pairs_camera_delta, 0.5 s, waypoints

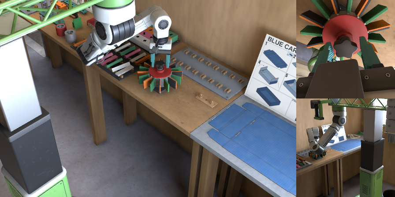R 56 -159 1779, 1 76 65, 99 6 -9, 56. Base. Camera 1161, -1 -76 -65

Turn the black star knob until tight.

position x=+0 y=+0 z=-1 rotation rx=+0.1 ry=-0.3 rz=-0.3 grip=-22 | base forward=+0 left=+0 turn_left=+0.0
